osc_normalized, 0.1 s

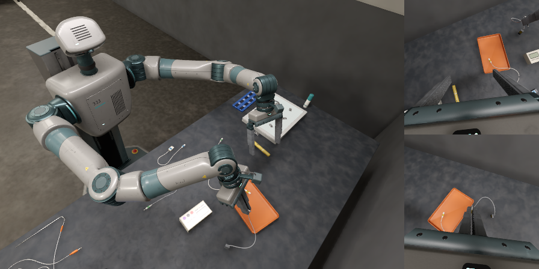R 864 -63 162, 46 10 -88, 3 -100 -9, 5. L 810 218 181, 38 -20 -90, -46 -89 0, 128. Camera 851 -417 889, -31 57 -76, 83 55 8

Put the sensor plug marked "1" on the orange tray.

[0.007, 0.071, -0.110, -0.024, 0.006, 0.009, 0.99, 0.000, 0.013, 0.011, 0.000, 0.000, 0.000, -0.99]
